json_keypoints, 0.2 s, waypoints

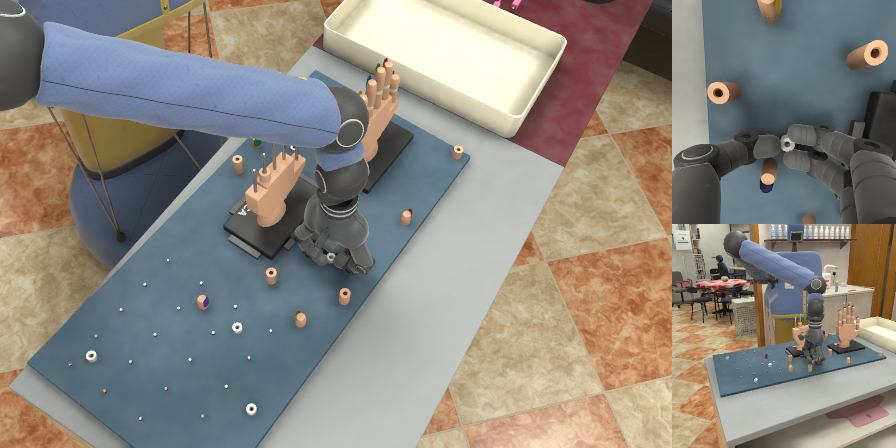R 807 -6 14, 1 0 -100, -95 -31 -1, 4, tips 0 -15 159, 15 13 160, -15 10 160. Camera 1225 -416 1101, -37 36 -85, 63 78 6
{"arm": {"points": [805.8, -5.4, 134.4, 818.1, -2.0, 14.5, 795.2, -9.6, 14.4], "thumb": [0.0, -14.8, 158.8], "index": [15.2, 13.1, 160.3], "middle": [-15.2, 10.5, 160.3]}}

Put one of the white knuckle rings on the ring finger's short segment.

{"arm": {"points": [805.6, -5.6, 134.0, 816.9, -2.5, 14.1, 796.0, -9.4, 13.9], "thumb": [0.0, -12.8, 157.8], "index": [15.2, 11.1, 159.3], "middle": [-15.2, 10.5, 159.3]}}
